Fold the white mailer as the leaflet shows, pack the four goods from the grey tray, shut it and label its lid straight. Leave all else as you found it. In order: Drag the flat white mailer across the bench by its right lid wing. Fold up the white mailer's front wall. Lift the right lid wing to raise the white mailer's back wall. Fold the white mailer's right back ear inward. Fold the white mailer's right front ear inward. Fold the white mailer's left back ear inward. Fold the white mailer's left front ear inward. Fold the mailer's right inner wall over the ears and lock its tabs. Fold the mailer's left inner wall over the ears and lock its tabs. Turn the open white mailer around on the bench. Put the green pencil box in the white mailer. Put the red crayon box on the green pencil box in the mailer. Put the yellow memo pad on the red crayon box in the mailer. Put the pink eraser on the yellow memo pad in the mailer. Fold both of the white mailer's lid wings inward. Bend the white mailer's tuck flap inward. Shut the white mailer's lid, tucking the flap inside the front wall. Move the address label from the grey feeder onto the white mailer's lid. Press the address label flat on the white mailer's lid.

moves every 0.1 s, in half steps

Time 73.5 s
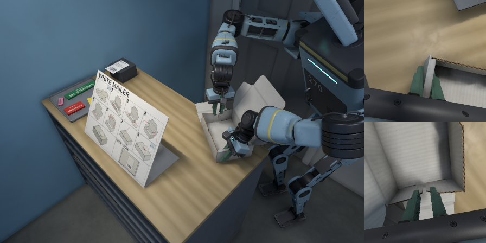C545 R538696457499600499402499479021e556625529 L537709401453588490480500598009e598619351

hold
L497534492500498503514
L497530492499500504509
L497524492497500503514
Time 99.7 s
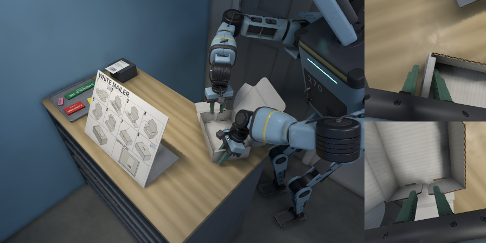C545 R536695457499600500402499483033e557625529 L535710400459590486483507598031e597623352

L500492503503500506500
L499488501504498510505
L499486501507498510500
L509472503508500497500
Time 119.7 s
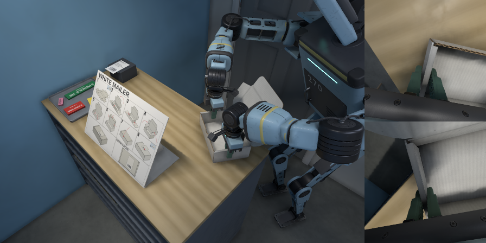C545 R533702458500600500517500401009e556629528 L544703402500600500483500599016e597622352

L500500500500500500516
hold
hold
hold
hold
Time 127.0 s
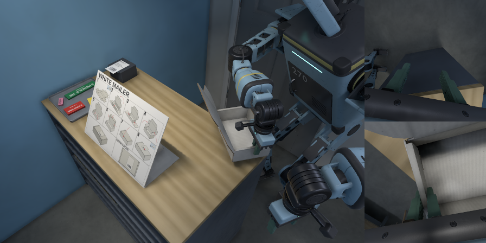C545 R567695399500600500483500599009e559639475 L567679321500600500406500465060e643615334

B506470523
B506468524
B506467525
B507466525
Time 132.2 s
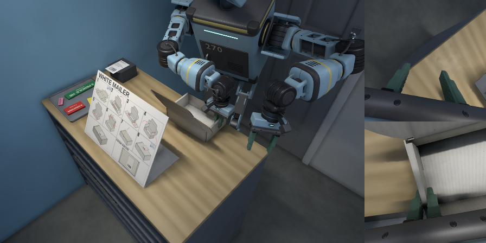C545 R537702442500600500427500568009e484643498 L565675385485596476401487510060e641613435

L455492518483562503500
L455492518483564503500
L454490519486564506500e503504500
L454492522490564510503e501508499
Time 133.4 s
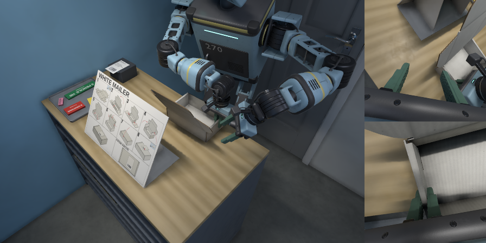C545 R537702442500600500427500568009e484643498 L534669401442578524511478597063e631625430

L459490527499564518500
L459490527500564517500e423516490
L462490527500564517500e411510491
L466490526500560517500
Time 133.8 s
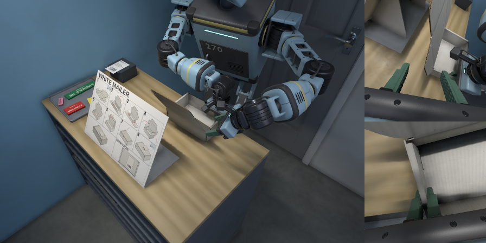C545 R537702442500600500427500568009e484643498 L526666406449571548553482583063e614628427

L479496516500538511500
hold
hold
L503500500
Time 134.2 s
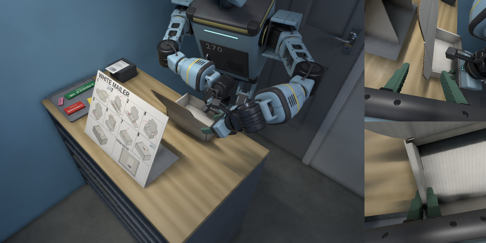C545 R537702442500600500427500568009e484643498 L523666408455569557567484572063e607630427

L496500504500498500497
L476504524503498497497
R500502500 L458510546504496496496
L453518554504496496500
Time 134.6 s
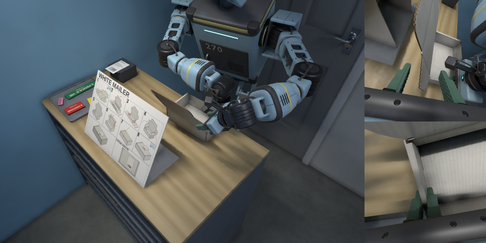C545 R537702442500600500427500568009e484643498 L518667413455568557566482573057e606630427

R500504500 L457524550506498494497
L460532544507500496500
L464534540507500496484
L481522526506498494500
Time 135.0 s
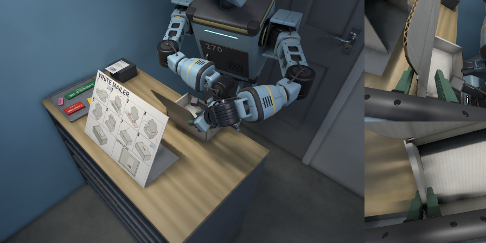C545 R537702442500600500427500568009e485643498 L509674424457567560564475573038e601634428

L496506510504500496483
L504498501504500496500
L503498500506500497484
L501498501506500497500
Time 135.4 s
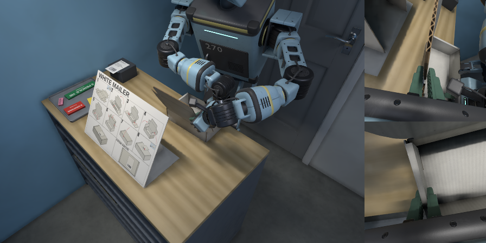C545 R537702442500600500427500568009e484643498 L509674425459567562563471572010e599634428

L503498503504500496497
L504498504504500496500
R500504500500500500515 L504496504504500496500e501490501
R500502500500500500506 L506496506503500497500
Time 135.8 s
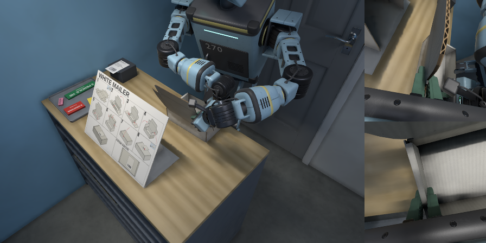C545 R537702442500600500427500568017e484643498 L510673426462565565562466571004e599633428

R500502500500500500520 L507494507503500497495
R500498500
hold
R500498500
hold
L500500500
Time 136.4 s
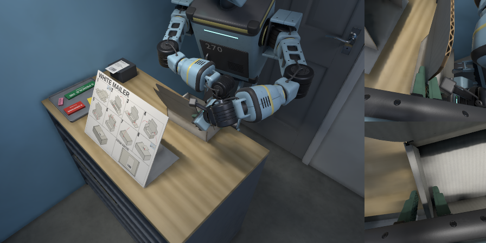C545 R537702442500600500427500568030e484643498 L511673427462565566562464570002e599633428

hold
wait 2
R497458503
R492420509500500500508
R469428526e455458509
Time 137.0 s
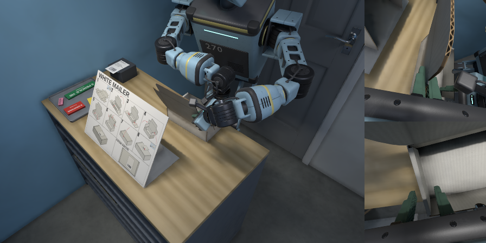C545 R536693443500600500427500568036e483639498 L511673427462565566562464570002e599633428

R444456549500500500512
R422478569
R411490580503500500511
R406498585503500500500
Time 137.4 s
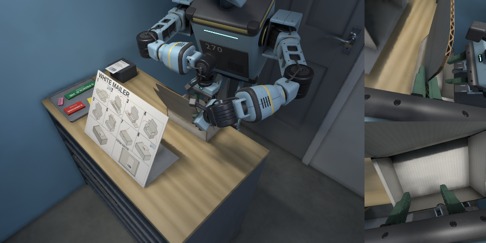C545 R521687456500600499426501568060e462636506 L511673427462565566562464570002e599633428

R405500586503500500510e398500573
R405498586e403496582
R406498585501500499510e409498590
R405500583
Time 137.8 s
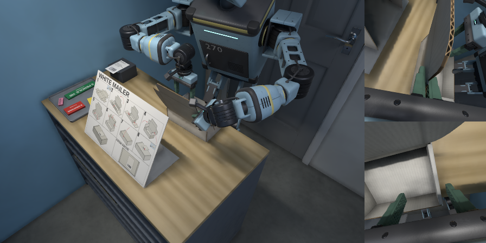C545 R498686477501600499426501568080e441636524 L511673427462565566562464570002e599633428

R402498578501500501504
R396498564
R390500552503500500500
R383502537e460494601
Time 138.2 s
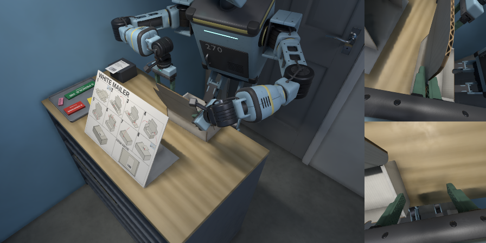C545 R475685491500600500426501568084e427637547 L511673427462565566562464570002e600633428

R379502524
R377500517
R377502517
R376500516
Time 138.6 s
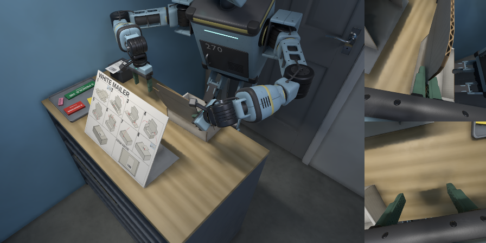C545 R447686495500600500426500568084e422636565 L511673427462565566562464570002e599633428

R374500517
R377502517e496492544
R377504520500502500500e498492534
R379504524e499496527
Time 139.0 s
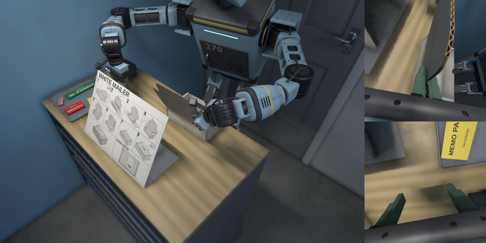C545 R420686500501600500427501568084e421635575 L511673427462565566562464570002e599633428

R380504528
R380506531
R382510535
R382510538
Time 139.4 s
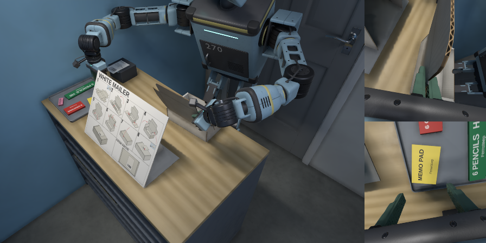C545 R393688508501600500427501568084e421636579 L511673427462565566562464570002e599633428

R383510540
R383510540e500496477
R389512537e499498460
R411530528e501506453
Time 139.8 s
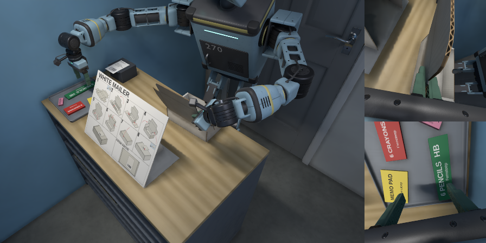C545 R369691517501600499427501568084e421636574 L511673427462565566562464570002e599633428

R438550518
R466538509
hold
hold
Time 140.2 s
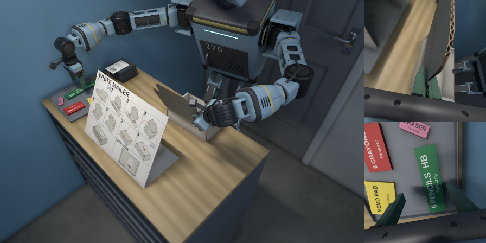C545 R363697519501600499427501568084e422638568 L511673427462565566562464570002e599633428

R501500499501500501500
hold
R500518503500500500493
R499548513
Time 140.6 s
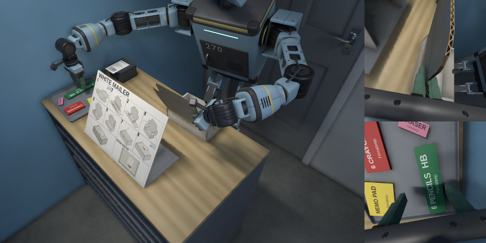C545 R363700520500600500427500568077e422639568 L511673427462565566562464570002e599633428

R497564517
R497560511
R499540504
R500518500
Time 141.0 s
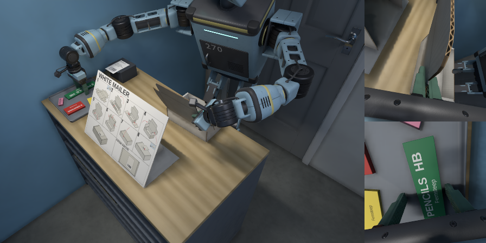C545 R362710522500600500427501568077e422644568 L511673427462565566562464570002e599633428

hold
hold
R500506500501500501493
hold
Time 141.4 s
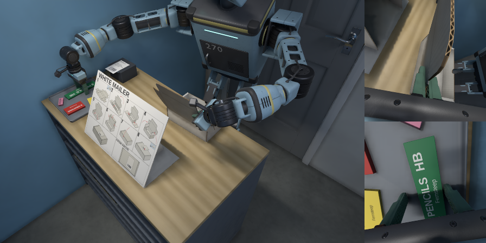C545 R362710521500600499427500568070e422644569 L511673427462565566562464570002e599633428

R499506501503500500493
R499506501501500499493
R499506501501500501493
R499506501501500501494
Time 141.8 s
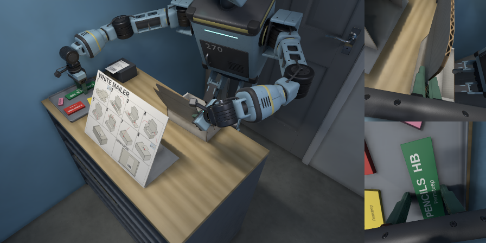C545 R362710522500600499427500568059e422644568 L511673427462565566562464570002e599633428

hold
hold
hold
R499506501501502501493
hold
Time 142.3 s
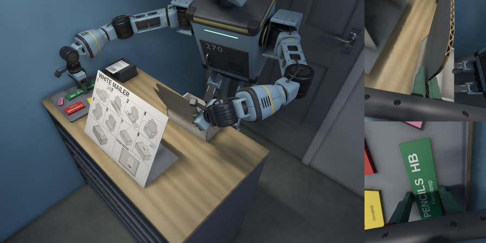C545 R362710521500600499427501568052e422644568 L511673427462565566562464570002e599633428

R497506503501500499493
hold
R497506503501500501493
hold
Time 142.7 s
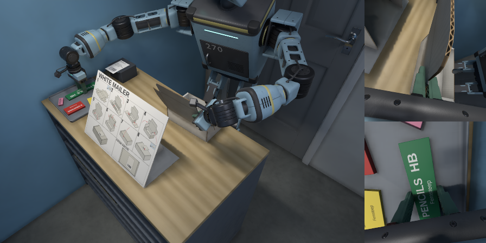C545 R362710521500600500427500568046e422644568 L511673427462565566562464570002e599633428

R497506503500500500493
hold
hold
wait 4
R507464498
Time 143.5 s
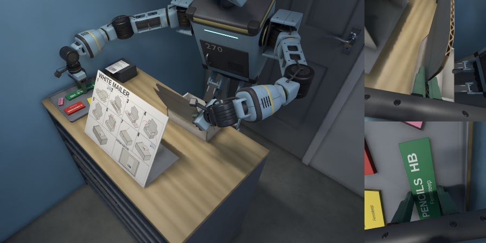C545 R362710521500600499427501568045e422644568 L511673427462565566562465570002e599633428

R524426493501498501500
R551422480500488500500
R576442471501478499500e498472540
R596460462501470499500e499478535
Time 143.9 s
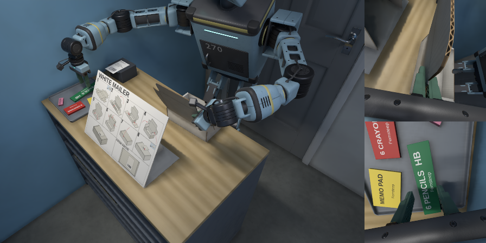C545 R372696517499600500421499562046e421638577 L511673427462565566562465570002e599633428

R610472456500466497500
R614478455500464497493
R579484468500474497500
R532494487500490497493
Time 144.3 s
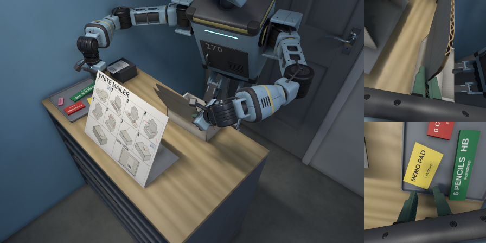C545 R394690508499600500409499542032e421636580 L511673427462565566562464570002e599633428

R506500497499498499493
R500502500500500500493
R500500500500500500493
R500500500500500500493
